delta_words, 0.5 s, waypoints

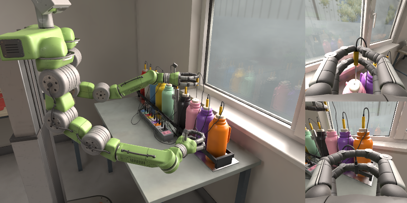R 212 573 923, 63 1 77, 77 1 -63, 0, tips 18 -6 129, 18 4 129, -18 10 128, -18 -10 128. L 240 388 1212, 98 0 -19, -19 1 -98, 2, tips 19 9 146, 18 -9 146, -18 -12 147, -18 13 146. Base. Camera 791, 0 39 92, 100 1 0

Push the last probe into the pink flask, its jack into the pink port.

R left 1 down 1 away 1t500520483i500470473m500471477r500529477 L left 1 down 2 away 3 tipaway 0 close 2t500495498i500509496m500510496r500491496 B500500500
